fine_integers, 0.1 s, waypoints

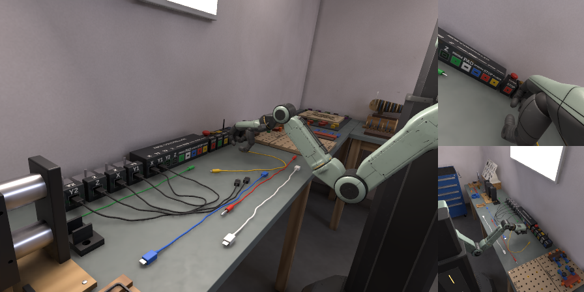R 85 -660 53, 2 -27 -96, -14 -96 26, 8, tips 22 37 129, 24 76 130, 8 52 90, -13 48 80. Base. Camera 1017 -127 425, -78 -53 -33, -58 81 9
8481,-66042,5268,28675,-1984,560,847,2243,3657,12889,2380,7597,13042,810,5231,8955,-1345,4830,7968,0,0,0

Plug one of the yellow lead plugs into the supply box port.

5505,-65783,5081,27821,-7892,1069,843,2250,3663,12889,2376,7515,13037,809,5237,8908,-1345,4857,7889,0,0,-1
